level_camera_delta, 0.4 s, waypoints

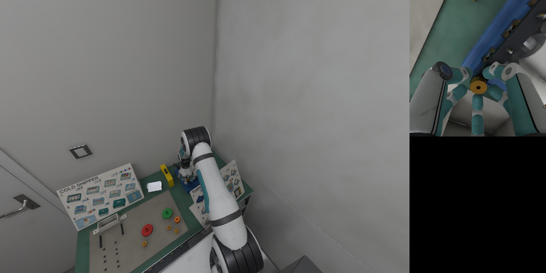R -132 888 639, 0 100 0, 96 0 28, 36, tips 0 -26 147, 25 -8 147, 15 21 147, -15 21 146, -24 -8 146. Base. Camera 1033, 0 60 80, 100 0 0

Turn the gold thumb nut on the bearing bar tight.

R500500500500402501500t500500500i500500499m500500500r500500500l500500500 B500500500
